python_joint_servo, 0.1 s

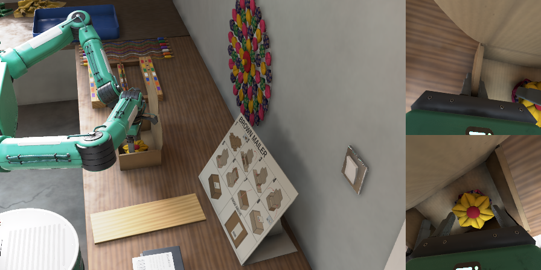R joints 102 24 -103 98 99 -80 91, 575 -55 844, 0 0 -100, -33 -95 0, 91. L joints 108 28 -117 114 67 -65 93, 600 93 821, 48 1 -88, 2 -100 0, 9. Torso joints 482. Base. Camera 478 -1476 1963, 20 77 -60, 97 -23 3
right.servo_j([1.773, 0.423, -1.799, 1.708, 1.730, -1.400, 1.583])
right.gripper.move(0.091)
left.servo_j([1.892, 0.497, -2.047, 1.981, 1.171, -1.142, 1.628])
left.gripper.move(0.009)
torso.move(0.482)
base.move(0.000, 0.000, 0.000)

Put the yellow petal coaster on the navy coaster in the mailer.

right.servo_j([1.772, 0.424, -1.800, 1.706, 1.730, -1.401, 1.581])
right.gripper.move(0.088)
left.servo_j([1.887, 0.494, -2.056, 1.989, 1.132, -1.144, 1.655])
left.gripper.move(0.008)
